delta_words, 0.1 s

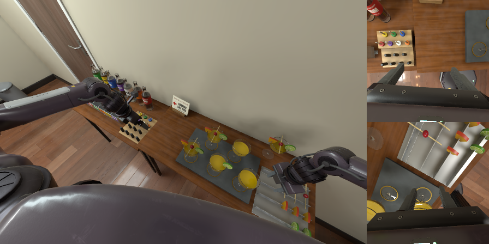R 409 653 126, 0 100 0, 10 0 -99, 51. L -236 576 413, 19 96 23, 78 0 -62, 110. Base. Camera 819, 0 81 58, 100 0 0

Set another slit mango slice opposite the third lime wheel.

R right 33 down 31 near 28 cw 12 L right 0 B500500500
